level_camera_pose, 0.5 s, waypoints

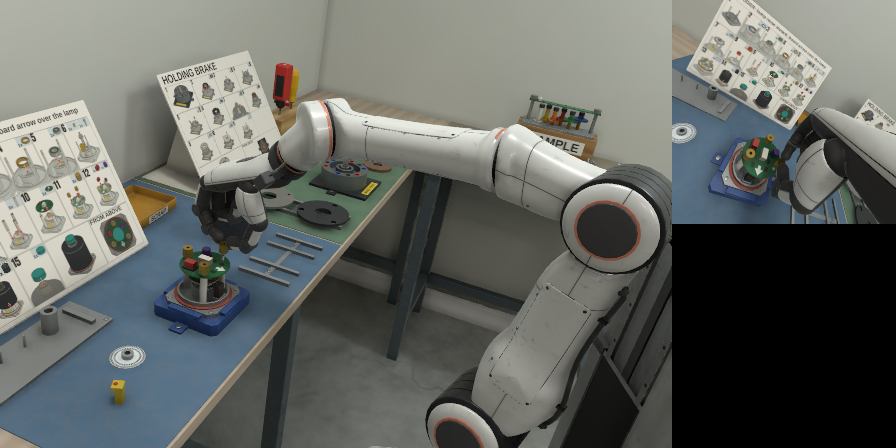R -118 520 888, -6 100 4, -85 -7 52, 0, tips 24 51 155, 26 81 158, 9 62 92, -14 60 82, -31 58 75. Base. Camera 1489, 6 45 89, 99 -14 0
R471630472494600504415493552000t500500500i500500500m500500500r500500500l500500500 B500500500

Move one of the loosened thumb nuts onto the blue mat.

R466631486494600504416493553000t501506497i501494497m500501497r500501497l500501498
